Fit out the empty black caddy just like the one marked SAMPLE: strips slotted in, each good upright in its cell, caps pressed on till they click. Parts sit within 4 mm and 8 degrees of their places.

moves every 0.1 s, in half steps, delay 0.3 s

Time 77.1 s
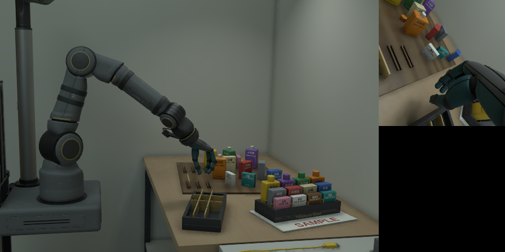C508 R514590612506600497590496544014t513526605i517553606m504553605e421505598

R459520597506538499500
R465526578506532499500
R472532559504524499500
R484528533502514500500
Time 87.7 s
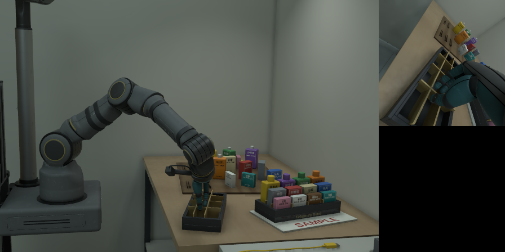C508 R511600556503600506520494598013t513527605i518552606m504553605e456528579

R500498500
R500488500e503502506
R500478500e499498506
R500480500e499496504
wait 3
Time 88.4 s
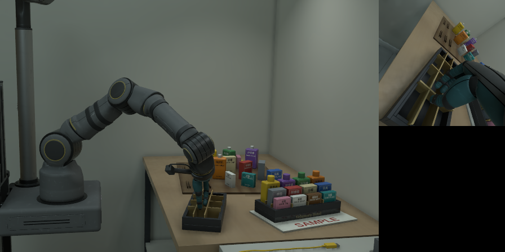C508 R511598556503600506520494598015t513526605i518553606m504553605e457528580

R510488515500502500500t500499500i500501500m500501500
R519476534500504500500t500494500i500506500m500506500
R533470560500506500500
R540472579498510498500
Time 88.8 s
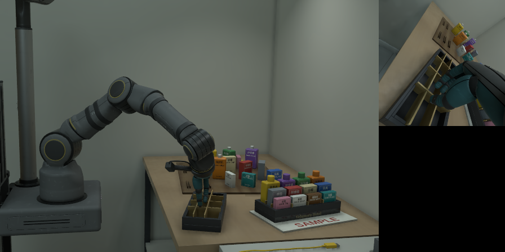C508 R511597556503600506520494598015t513526605i518553606m504554605e456527580

R550480596498512498500
R556482607497514496500
R561486613497514496500
R561488614497516496500e496496553
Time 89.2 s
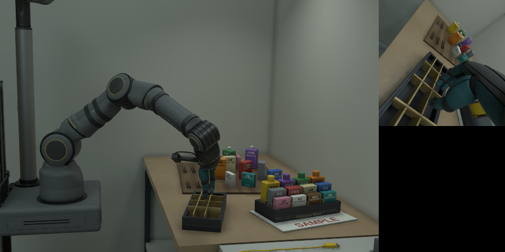C508 R517592568503600505525495597026t513520605i518558606m504559605e454524586

R561492614498516498500
R561494616498516498500
R561496616498514498500
R561498616497514496500
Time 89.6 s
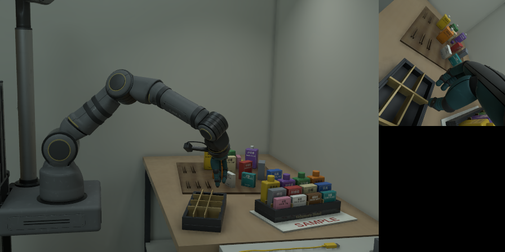C508 R526590585505600503532496595026t513520605i518559606m504559605e453523592

R561498616497514496500
R561500614497516496500
R561502614497516496500
R559504615497516496500
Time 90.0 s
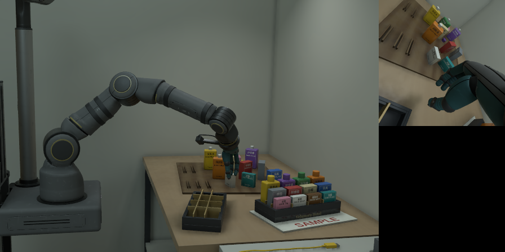C508 R537590605506600501540497592026t513520605i518559606m504559605e454525600

R556506607498514498500
R552508598498512498500
R544514581500510498500
R535516562500508498500
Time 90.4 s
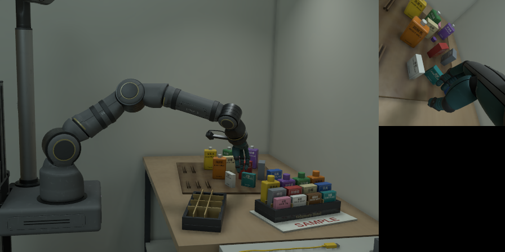C508 R548590627507600498549498587026t513520605i518559606m504559605e458533609

R522512537
R510506517
hold
hold
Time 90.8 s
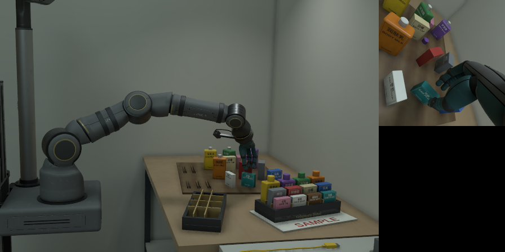C508 R554592638507600497554499584026t513520605i518559606m504559605e461540611

hold
R500508498500500498500
R500518498
R500524498e497504510
R500524498e497508510
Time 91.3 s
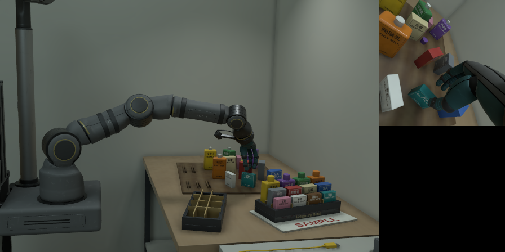C508 R555593640508600497554499584026t513520605i518559606m504559605e462542612

R500522498
R500522498
hold
R500508498
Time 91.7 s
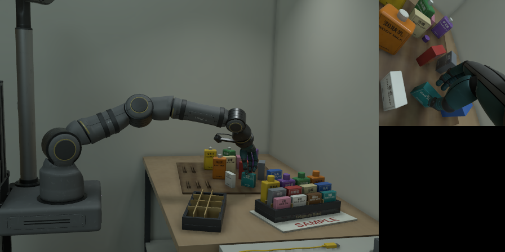C508 R555597640508600497554498584026t513520605i518559606m504559605e462543613

hold
hold
hold
Rt500508500i500493500m500495500
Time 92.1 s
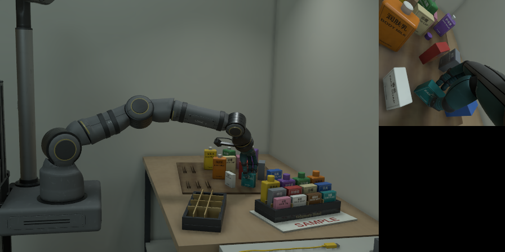C508 R555599640508600497554498584026t513520605i518559606m504559605e462544613

hold
Rt500508499i500493499m500495500
Rt500507499i500492499m500495500
Rt500501500i500498500m500495500
Rt500502499i499498499m500499499
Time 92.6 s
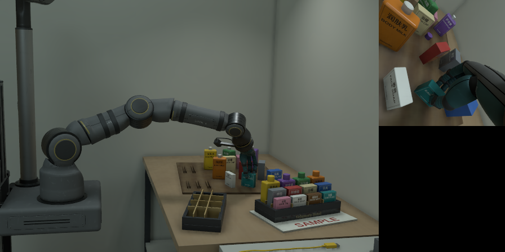C508 R555599640508600497554498584016t513526605i518553606m504555605e462544613

Rt501507498i499496498
Rt501512497i499494498m500499499
R500490498t501511497
R500474498t501509497m500497499
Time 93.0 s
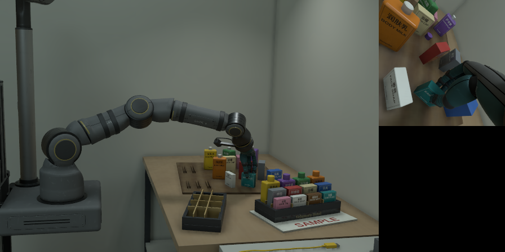C508 R555599640508600497554498584014t512526605i518551606m503552606e462544613

R500450498i500493498
R500430500
R494420487500506500500
R480420462500514500500
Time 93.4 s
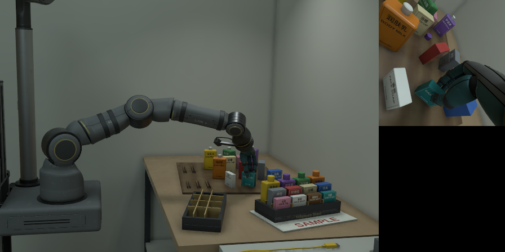C508 R555597639508600496554499584012t512528605i517552606m503553605e462543613

R464434430500526500500
R450452404500534500500
R439472387500540500500
R434484380500544500500e422420495
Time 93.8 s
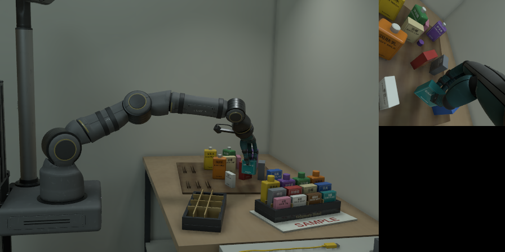C508 R554586638508600496556498583012t512528604i518552606m503553605e460538612

R432490378500544500500e426432490
R432494378500546502500
R434496378498544502500
R434498378498544502500
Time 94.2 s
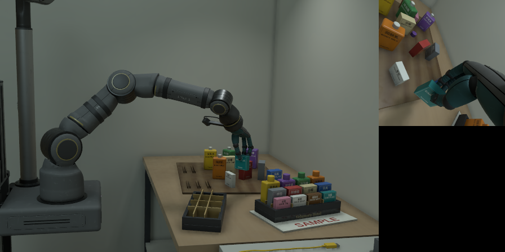C508 R545580620508600495573498568012t512528604i518552606m503553605e447522612

R434500380498544500500
R432502380500544500500
R432504380500544500500e450472473
R432506380500544502500e454476474
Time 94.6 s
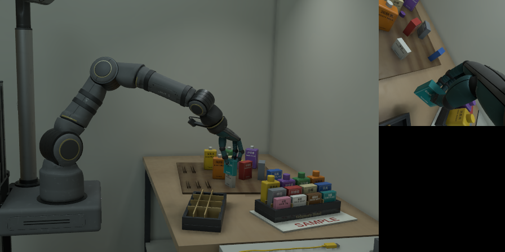C508 R532579597506600493590498544012t512528604i518552606m503553605e434511607

R431510383498544502500e458480474
R431514383498544502500e462482471
R433518386498542502500e468488474
R438522394500540500500e479492479
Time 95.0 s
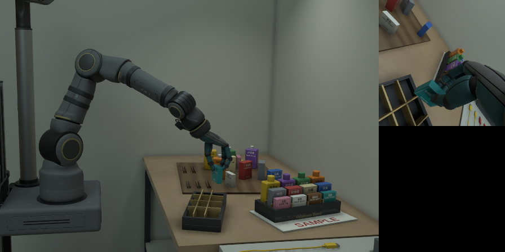C508 R520580577504600492598498519012t512528604i518552606m503553605e425506601

R447526411500534500500
R458534431498526500500
R471532454498518502500
hold
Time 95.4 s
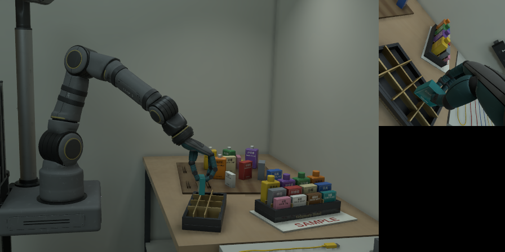C508 R509583557502600491600498494012t512528604i518552606m503553605e420505597

hold
hold
hold
hold
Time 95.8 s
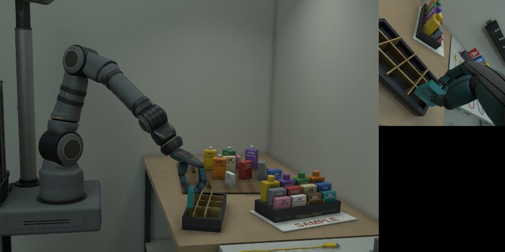C508 R504588550500600491599498484012t512528604i518552606m503553605e421505596

hold
R502500500
hold
hold
R502500500
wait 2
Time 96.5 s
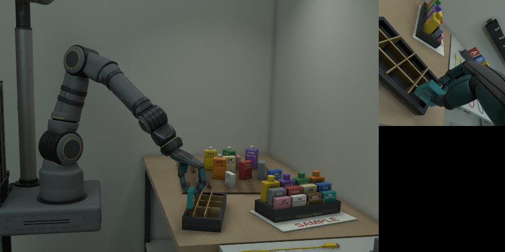C508 R504588550500600491599499484012t512528604i518552606m503553605e421505596

R500504500501504494500
R500508498503508492500
R498512498505508491500
R500512498
R502516500
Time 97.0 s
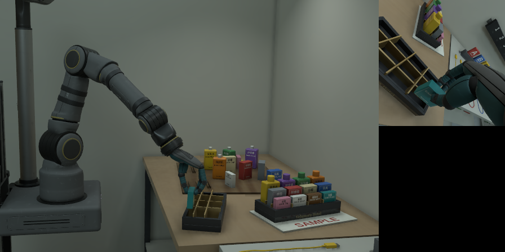C508 R504588550501600491599497483012t512528604i518552606m503553605e420504595

R504518501
R504522501
R502520500
R500514500
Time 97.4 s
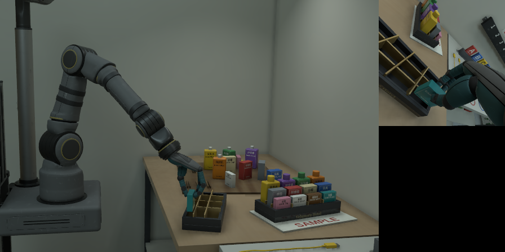C508 R504590550504600493598495480012t512528604i518552606m503553605e421504594

hold
R500502500
hold
hold
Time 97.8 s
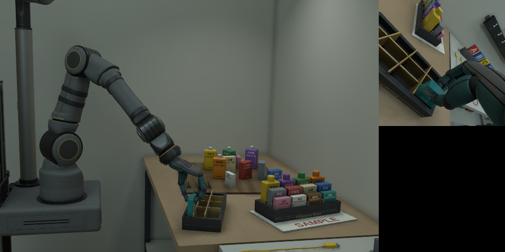C508 R504593550504600493598495480012t512528604i518552606m503553605e423505594

R502508500
R502516500
R500524500
R500524500
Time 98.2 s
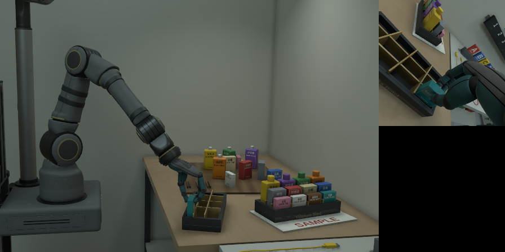C508 R504594550504600493598495480012t512528604i518552606m503553605e423505594

hold
hold
hold
hold
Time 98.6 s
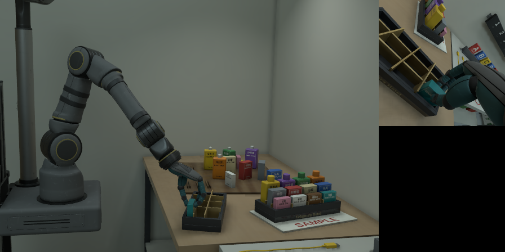C508 R504597550504600493598495480012t512528604i518552606m503553605e426506594

Rt500504499i500496499m500499500
Rt501500500i500499500m500499500
Rt500499500i500501500m500501500
Rt500499500i500502500m500502500
R500502498t500498500i500503500m500503500
Rt500497500i500503500m500503500
Rt500494500i500506500m500505500
Rm500503500
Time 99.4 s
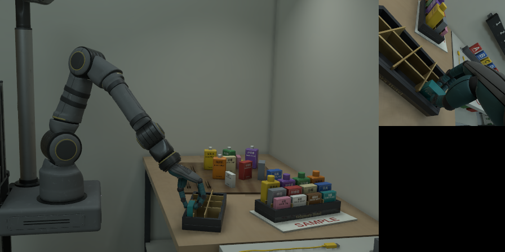C508 R504598550504600493598495480016t512526605i518553606m503555605e426506593

hold
hold
hold
Ri500500499
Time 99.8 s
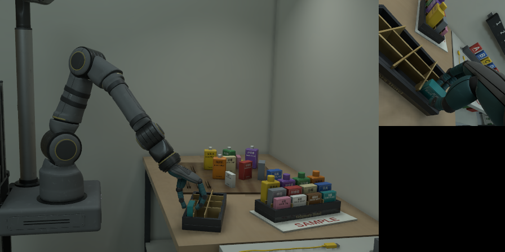C508 R504598550504600493598495480026t512521605i518559606m503559605e426506593

R502492500
R502478500
R508466511500498500500
R514462530502494500500
R528470557504490499500
R540478579506484501500
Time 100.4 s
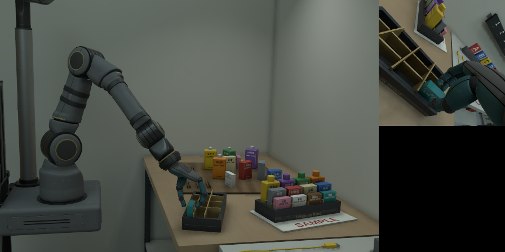C508 R504596550504600493598495480027t512520605i518559605m503559605e425506593

R548486596508482501500
R550490608508478501500
R551492616510478501500
R551494618510476501500e524512537
